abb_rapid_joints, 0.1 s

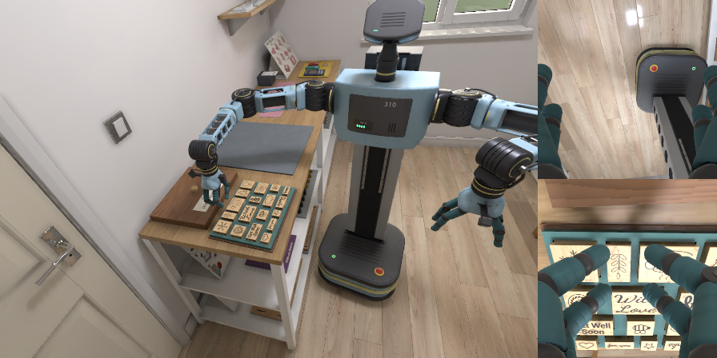R joints 94 69 -97 79 -87 86 1, 500 -460 97, 0 1 -100, -99 -15 0, 25, tips 18 -21 131, 19 21 130, -19 21 130, -19 -22 131. L joints 99 68 -88 113 97 -98 135, 431 286 181, 0 0 -100, 0 -100 0, 112, tips 19 66 131, 19 -66 131, -19 -66 131, -19 66 131. Torso joints 663. Base. Camera 1023 110 777, -65 -42 -64, -45 88 -12
T_ROB_R: MoveAbsJ [93.8,69.2,-97.3,78.6,-87.5,86.3,0.5], vmax, fine, tool0;
T_ROB_R: g_MoveTo 25.4;
T_ROB_R: Set_thumb [18.5,-20.8,130.7];
T_ROB_R: Set_index [18.6,20.8,130.4];
T_ROB_R: Set_middle [-18.6,20.9,130.3];
T_ROB_R: Set_ring [-18.6,-21.5,130.5];
T_ROB_L: MoveAbsJ [99.1,68.1,-87.8,112.6,97.4,-98.5,135.2], vmax, fine, tool0;
T_ROB_L: g_MoveTo 111.7;
T_ROB_L: Set_thumb [18.6,66.1,131.0];
T_ROB_L: Set_index [18.6,-66.1,131.0];
T_ROB_L: Set_middle [-18.6,-66.1,131.0];
T_ROB_L: Set_ring [-18.6,66.1,131.0];
Set_torso [663.5];
Set_base [0.0,0.0,0.0];

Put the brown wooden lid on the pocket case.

T_ROB_R: MoveAbsJ [93.3,72.4,-96.6,69.7,-87.9,87.2,-12.0], vmax, fine, tool0;
T_ROB_R: g_MoveTo 20.6;
T_ROB_R: Set_thumb [18.5,-19.4,130.6];
T_ROB_R: Set_index [18.6,19.7,130.1];
T_ROB_R: Set_middle [-18.6,19.8,130.0];
T_ROB_R: Set_ring [-18.6,-20.1,130.2];
T_ROB_L: MoveAbsJ [99.2,68.0,-87.8,112.6,97.4,-98.5,135.2], vmax, fine, tool0;
Set_base [-0.1,-0.1,0.0];
